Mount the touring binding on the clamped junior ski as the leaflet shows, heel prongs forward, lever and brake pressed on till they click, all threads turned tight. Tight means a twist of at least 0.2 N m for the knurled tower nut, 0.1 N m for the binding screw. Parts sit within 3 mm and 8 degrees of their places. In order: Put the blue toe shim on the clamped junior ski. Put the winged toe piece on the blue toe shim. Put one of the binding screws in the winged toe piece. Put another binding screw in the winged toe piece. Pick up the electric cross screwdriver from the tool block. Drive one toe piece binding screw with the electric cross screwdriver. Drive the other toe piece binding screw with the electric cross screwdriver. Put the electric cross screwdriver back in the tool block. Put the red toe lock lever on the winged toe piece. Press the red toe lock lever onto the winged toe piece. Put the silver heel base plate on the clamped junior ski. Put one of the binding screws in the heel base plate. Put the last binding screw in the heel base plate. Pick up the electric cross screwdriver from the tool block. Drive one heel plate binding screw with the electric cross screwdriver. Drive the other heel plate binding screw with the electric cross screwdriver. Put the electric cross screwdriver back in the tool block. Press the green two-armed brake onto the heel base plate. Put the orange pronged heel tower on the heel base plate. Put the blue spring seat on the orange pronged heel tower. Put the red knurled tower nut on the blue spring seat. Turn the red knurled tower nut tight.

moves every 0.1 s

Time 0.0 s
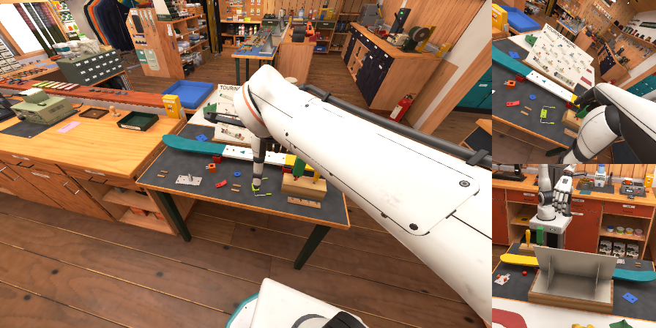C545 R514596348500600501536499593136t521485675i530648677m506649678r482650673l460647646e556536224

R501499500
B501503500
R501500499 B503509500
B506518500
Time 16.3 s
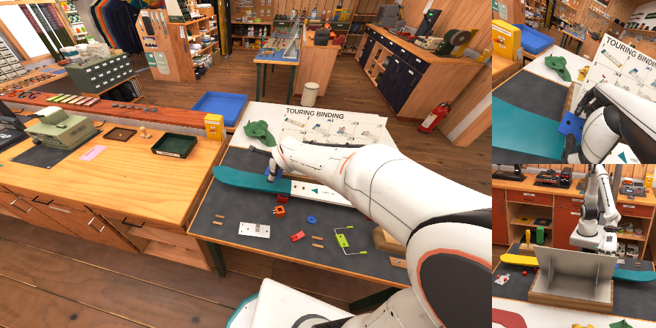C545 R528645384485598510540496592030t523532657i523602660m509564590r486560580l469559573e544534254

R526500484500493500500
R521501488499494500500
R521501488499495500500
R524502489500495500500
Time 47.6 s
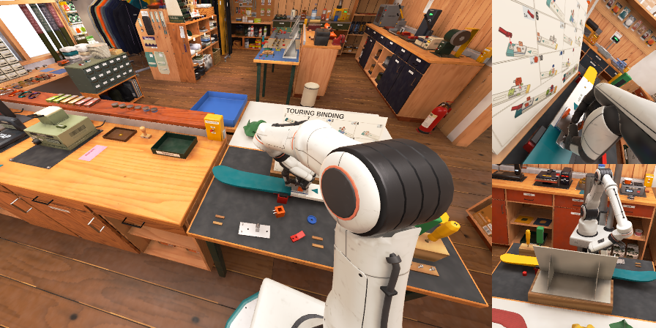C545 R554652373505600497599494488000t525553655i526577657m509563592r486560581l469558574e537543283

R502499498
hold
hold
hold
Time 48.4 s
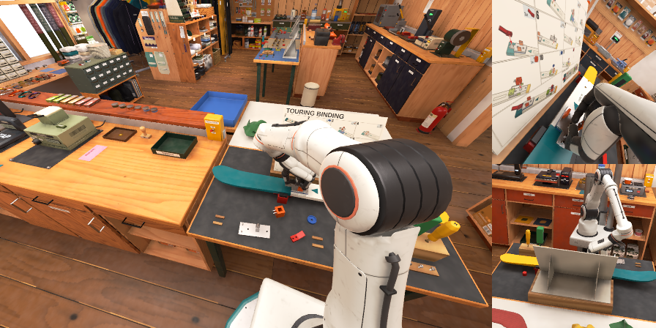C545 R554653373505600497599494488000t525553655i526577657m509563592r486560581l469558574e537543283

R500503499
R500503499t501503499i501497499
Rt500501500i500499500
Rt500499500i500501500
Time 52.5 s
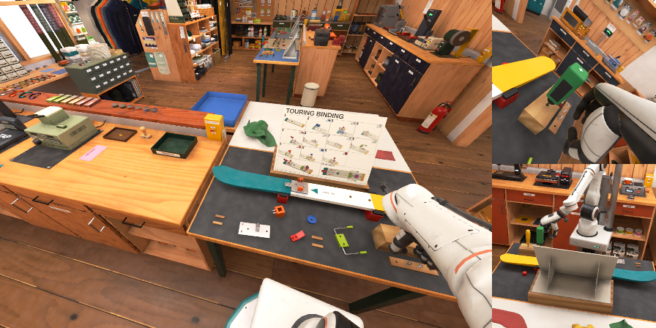C545 R628649299505600494599494488008t525546655i525588657m509562606r486557593l470555584e535535230

R542530493
R536534498499500497500
R523533500
R510528501
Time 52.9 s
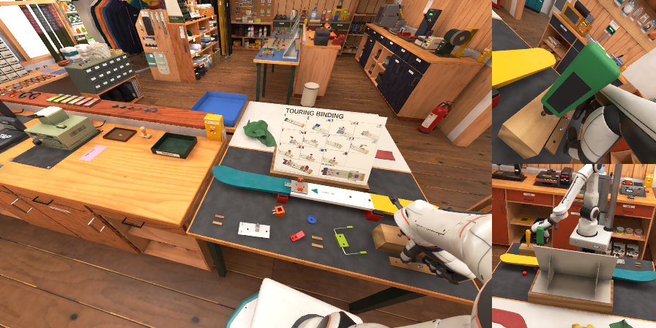C545 R640661297506600492599493488008t525546655i525588657m509562606r486557593l470555584e546533245

R502516501
hold
hold
hold
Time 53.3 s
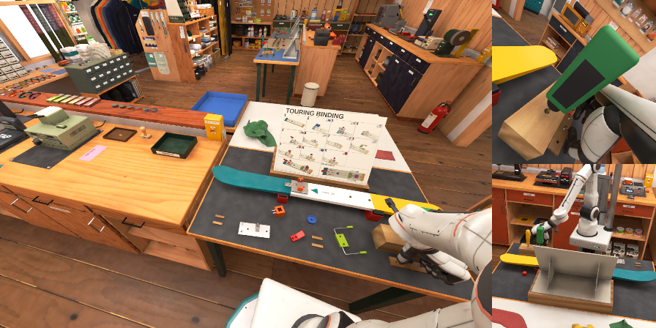C545 R641666298508599492599492488008t525546655i525588657m509562606r486557593l470555584e549533248

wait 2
R500500500
R500500501
R500500501
hold
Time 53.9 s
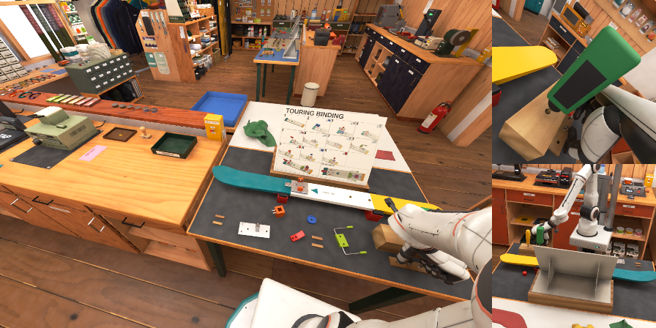C545 R641666298508599492599491488008t525546655i525588657m509562606r486557593l470555584e550533249

hold
R500506500
R500512501499501499500
R500512501
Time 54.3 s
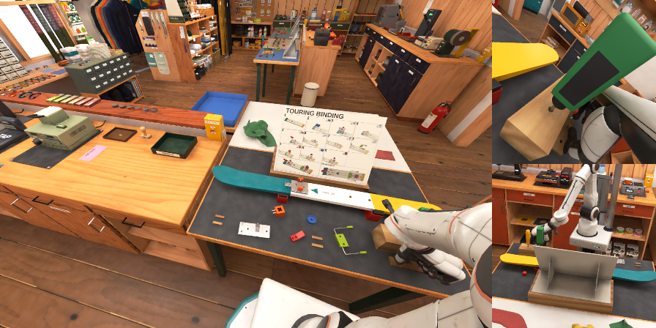C545 R641668298508599492599491488008t525546655i525588657m509562606r486557593l470555584e552534251

R499508500500500500500
R499505499
hold
hold
Rt500504500i500497500
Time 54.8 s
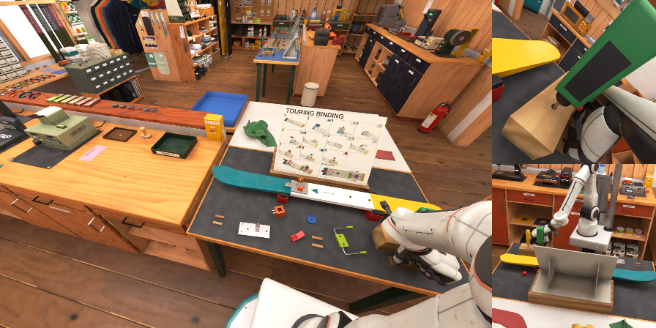C545 R641671298508599492599491488008t525546655i525588657m509562606r486557593l470555584e553534253

Rt500506500i500495500
Ri500495500
Ri501495500
Rt500502500i501495500
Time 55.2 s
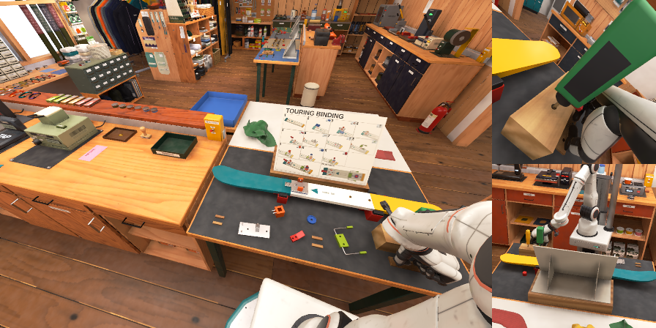C545 R641671298508599492599491488000t525551655i525584657m509561606r486557593l470555584e553534253

Rt500502500i501495500
Rt500503500i500495500
Rt500504500i500495500
Rt500504500i500495500
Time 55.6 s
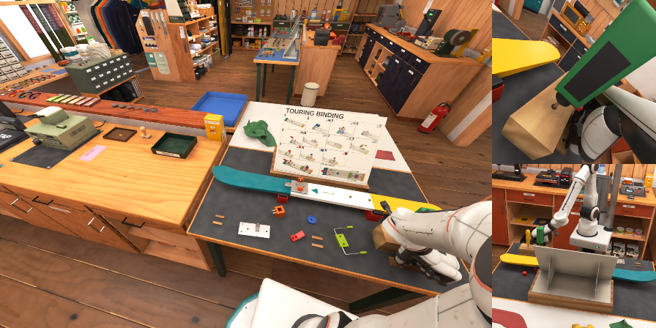C545 R641671298508599492599491488000t524554655i526578658m509561606r486557593l470555584e553534253

Rt500501498i500498498
R500500499t501503497i501496496m500500496r500501497l500501497
Rm500499495r500500496l501501496
Rt501505498i501495498r500500496
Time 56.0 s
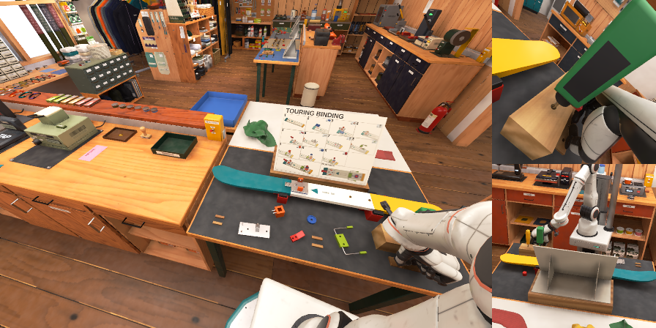C545 R641671298508599492599491488000t525553655i526578657m509561602r486558591l470556582e553534252

Rt500505498m500500495r499500496l501501496
Rm500500495r499500496
Rr500501496l500501497
Rm500500496r500501496l500501497
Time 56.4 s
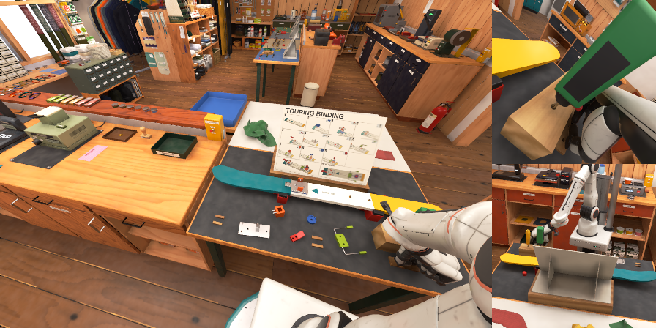C545 R641671298508599492599491488000t524553655i526577657m509561597r486557586l470557578e553534252

R500499500
R500495500m500501497r500501497l500501497
R499490500
R498484500m500502498r500502498
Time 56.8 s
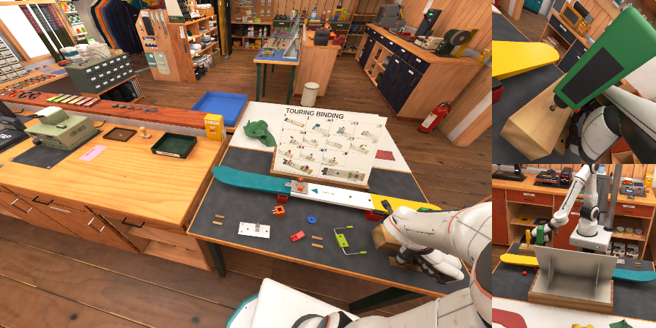C545 R641669298508599492599491488000t524553655i526577657m509562593r486559583l469558575e552534251

R495478499
R484471500
R472466502
R461468507
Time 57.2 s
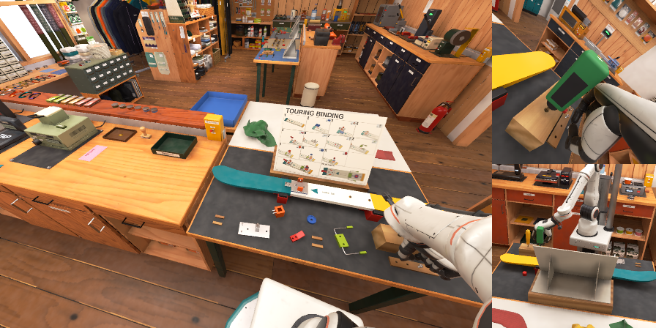C545 R634656299509599492599490488000t524553655i526578657m509563592r486560581l469559574e542533240

R456476511
R454482517500500502500
R455485522
R456487526500500503500
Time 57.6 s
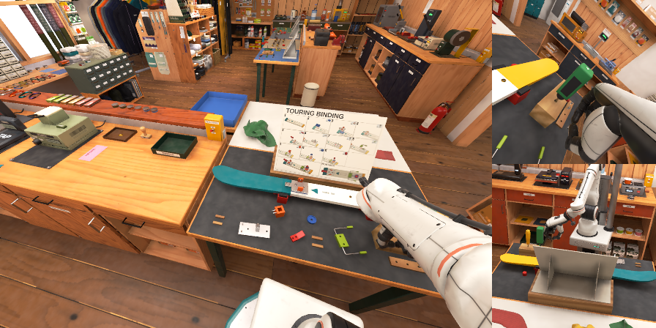C545 R617648304510599493599489487000t524553655i526578658m509563592r486560581l469559574e538535228

R456488530
R458491532500499503500
R460493534501499503500
R461493537
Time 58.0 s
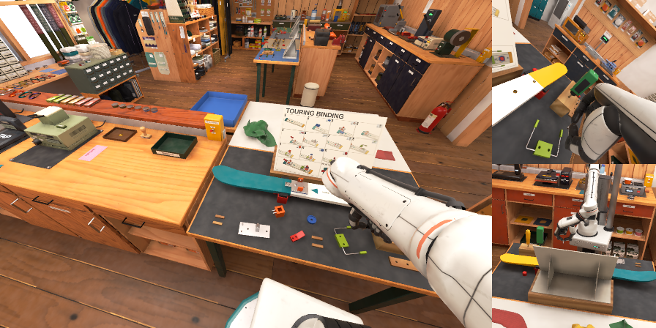C545 R598643318510599493599489488000t524553655i526578658m509563592r486560581l469559574e543534232

R463493539501500503500
R464494541
R467496542501500503500
R469497543501499503500
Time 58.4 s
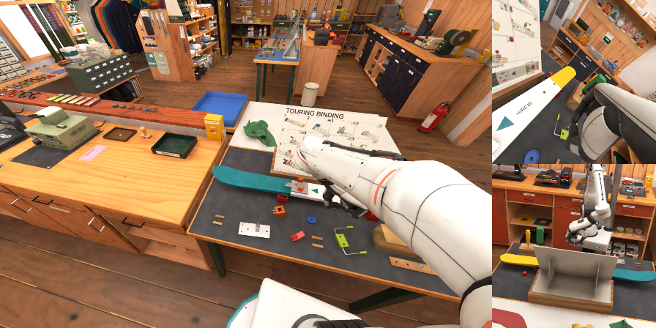C545 R582640335509599494599491487000t524553655i526578658m509563592r486560581l469559574e545533247

R470498545
R472500546501500502500
R475503548502500502500
R479509546
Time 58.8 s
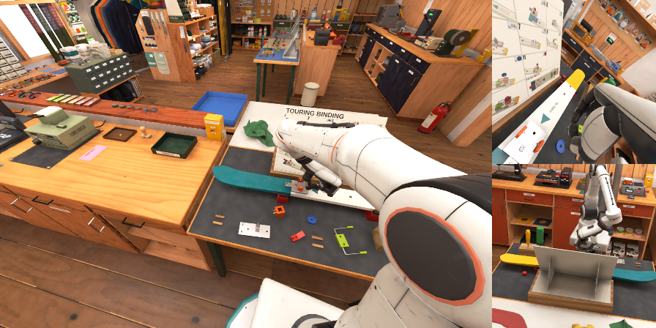C545 R569639355507600495599493487000t524553655i526578658m509563592r486560581l469559574e542536266

R484516542
R490522529502499501500
R497524513
R500515503
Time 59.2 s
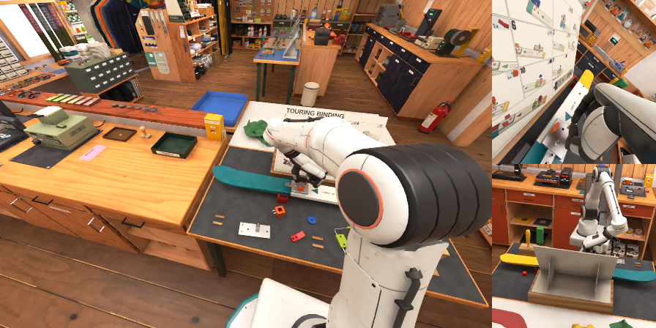C545 R563646370506600496599493488000t524553655i526578658m509563592r486560581l469559574e540541279

hold
hold
R501499499
hold
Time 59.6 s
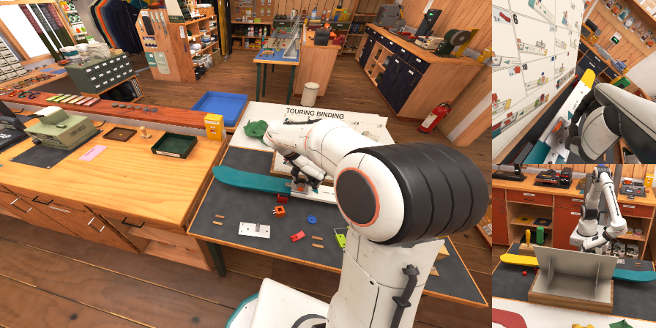C545 R563649371506600497599494488000t524553655i526578658m509563592r486560581l469559574e540541280

hold
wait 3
R501502499
R501504500
R501504500
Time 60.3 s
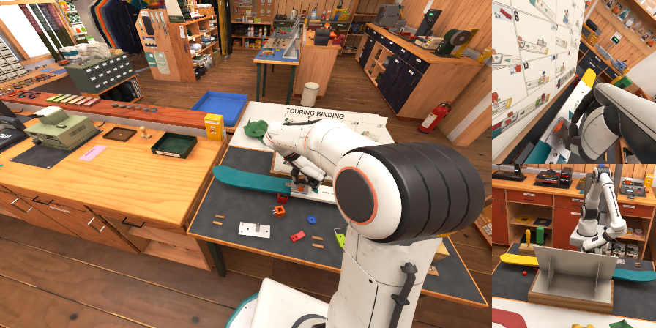C545 R563651371506600497599494488000t524553655i526578658m509563592r486560581l469559574e540541280

R501502499
R502501498
R502501498
R502501498
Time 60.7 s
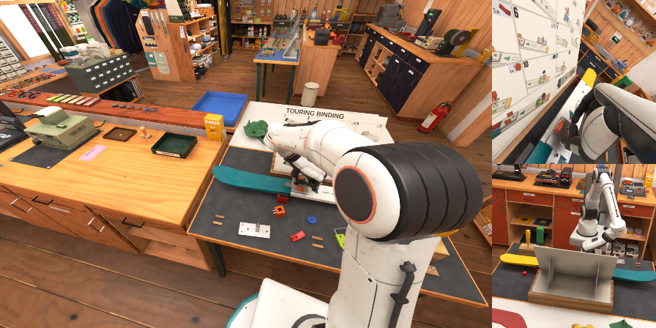C545 R563651371506600497599494488000t524553655i526578658m509563592r486560581l469559574e540541281

R501501498
R500501498
R500502499
hold
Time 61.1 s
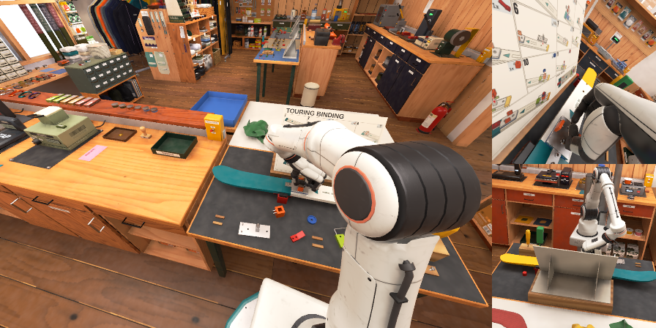C545 R563652371506600497599494488000t524553655i526578658m509563592r486560581l469559574e540541281

hold
hold
R500500500
R499501500
R499502499
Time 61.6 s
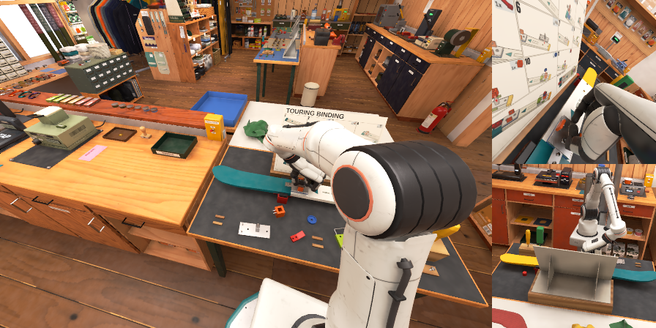C545 R563653371506600497599494488000t524553655i526578657m509563592r486560581l469559574e539542282

R500502499
R500503499
R500503499t501503499i501496498
Rt500501500i500499499
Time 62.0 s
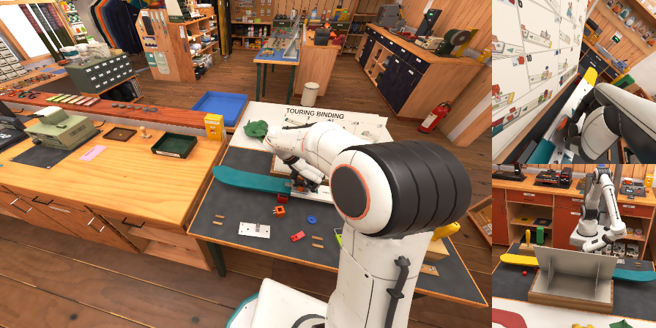C545 R563654371506600497599494488000t524553655i526577657m509563592r486560581l469559574e539542282

Rt500499500i500501500
Rt500498500i500501500
R501499499t500497500i500502500
Rt500497500i500503500
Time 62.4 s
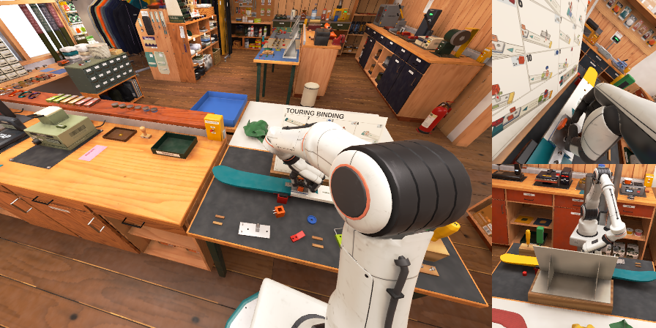C545 R563655371506600497599494488000t524551655i526579658m509563592r486560581l469559574e539542282

Rt500495500i499507500m500499504r500499503l500499502
Rt500497500m500499508r500496505l500500504
Ri499504499m500500509r500498509l500499505
Rm500500508l500500505
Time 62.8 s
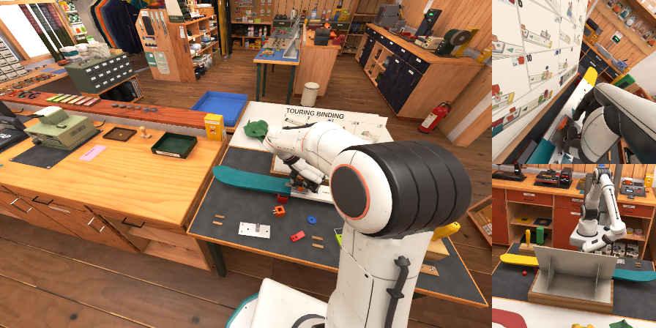C545 R563655371506600497599494488005t524548655i525586657m509562600r486557589l469558578e539542282

Rm500499505l500499503
R500495499m499500503r500500503l500500502
R500490499m499500502r500500503l500500502
R501483499
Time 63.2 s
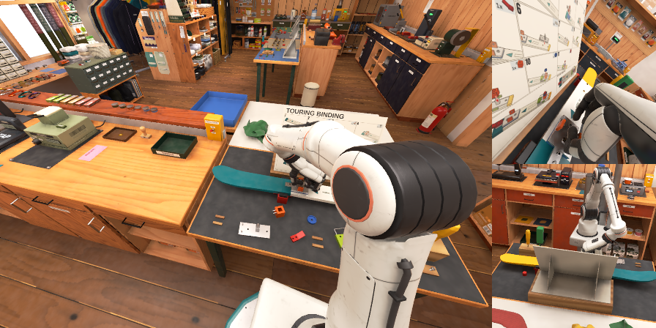C545 R563653371506600497599494488005t524548655i525586657m509562604r486557592l469558581e539542281

R501479499l501499502
R501480499m500500501
R500483499
R500490499l501499501
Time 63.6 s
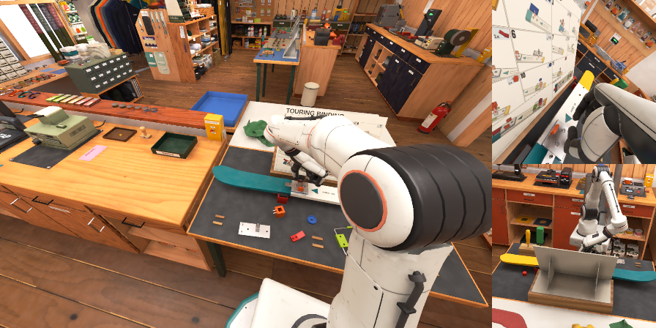C545 R563644371506600497599494488005t524548655i525586657m509561605r486558594l469557583e540540278

hold
R501500499
Rl500499501
hold
Rt500496505i499505507m500500506
Rt500479517i497526519m499507531
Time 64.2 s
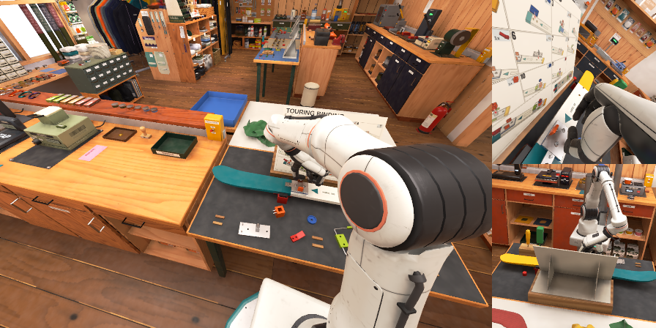C545 R563644371506600497599494488006t524547656i525587658m509561606r486558594l470555585e540540278

Rt500459522i503547521m497538561
Rt500450515i507548512m496571563
Rt499460504i507532502m501578539
Rt497478498i507512499m504547511
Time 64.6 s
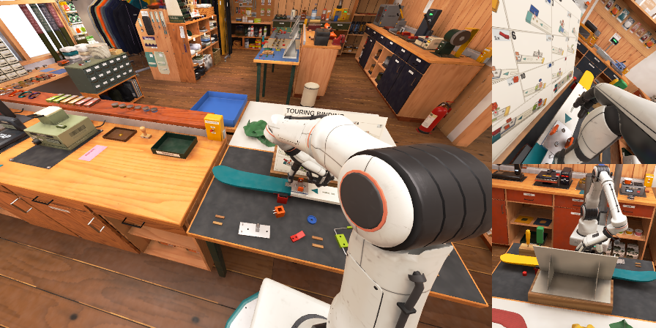C545 R563644371506600497599494488117t524495677i530642679m505626678r486558594l470555585e540540278

Rt497489497i504507498m504523500
Rt498495499
Ri501504499
hold
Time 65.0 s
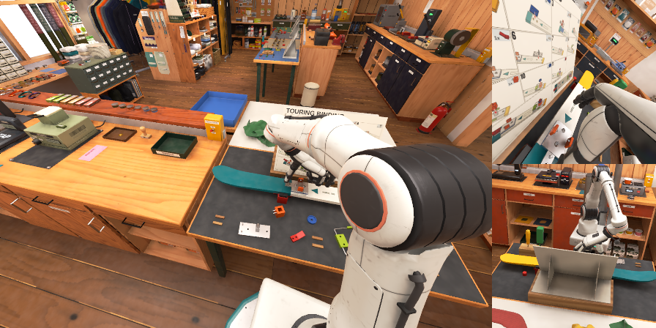C545 R563644371506600497599494488136t521484675i534649677m509649678r486558594l470555585e540540278

hold
hold
R501499499500495500500t500507501i500497501m500497500
R501497498500489500500t500513501i500492501m500491500
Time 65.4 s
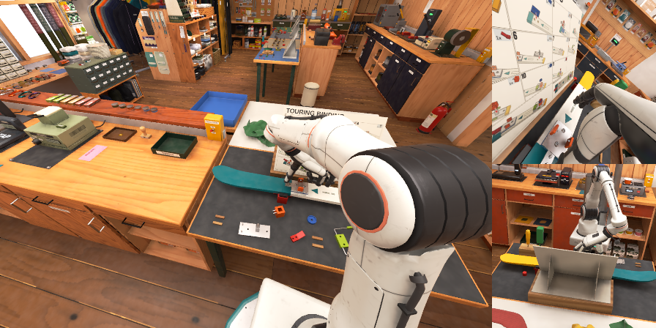C545 R563644371506600497599494491136t521486676i534648677m509648678r486558594l470555585e540540277

R502488495501484501500t500515501i500488501m500487500
R506477492501481501500t500513500i500489500m500487500
R517469483501481501500t500513500i500490499m500487500
R527467476500481501500t500513500i500489500m500488500
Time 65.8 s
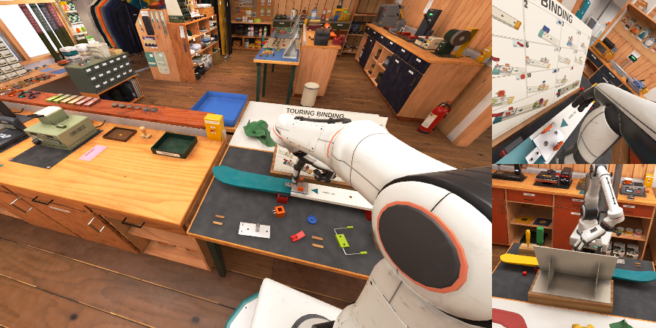C545 R566636368505600499598495518107t521504676i534633678m509632678r486558594l470555585e543535262

R535471472500481501500t500515500i500489500m500488500
R539475472501481501500t500513500i500487500m500488500
R541478472501482501500t500510500i500489500m500488500
R541479473500482501500t500507500i500488500m500488500
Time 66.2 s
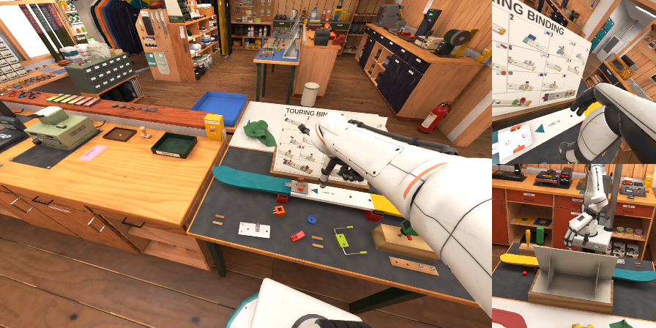C545 R582625356503600500589497546076t521520677i534618678m509617678r486558594l470555585e544533237

R540482475500483500500t500501500i500495500m500495500
R540484475500483500500t500501500i500495500m500495500
R536486478500485500500t500499500i500499500m500499500
R533487480501486500500t501511499i500494499m500494499r500500498l500501498
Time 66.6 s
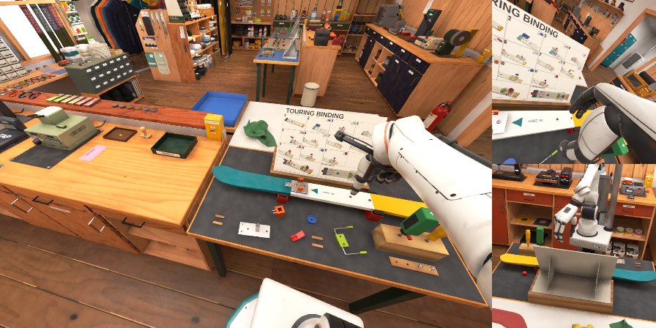C545 R599618345501600500574499568066t521523677i534611678m509609678r486558594l470555585e537535226

R531488481501487499500t500502500i500497500m500499500r500499500l501500500
R531489481500487499500t500510499i500494499m500494499r500500499l501500499
R530490481499487500500t499496501i500501501m500502501r500500501l500500501
R531491480499487500500i500501500
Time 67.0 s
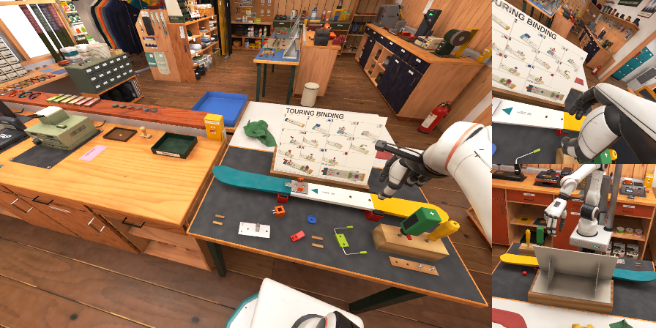C545 R612613337501600500558499581054t522530676i534606678m509605677r486557593l470555584e532535228

R531491480500487500500l500500501
R530491479500487500500t500498500
R533491476500485500500
R535493472499483500500
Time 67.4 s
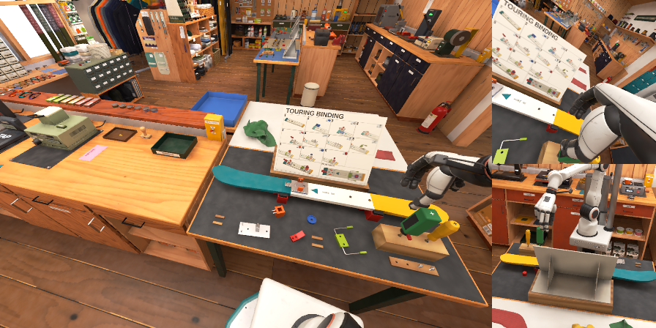C545 R625609328500600501540499592062t521525677i534608678m509608678r486557594l470555585e533534235

R533498471499485500500
R522507477499490500500
R512511485499494500500
R504508493
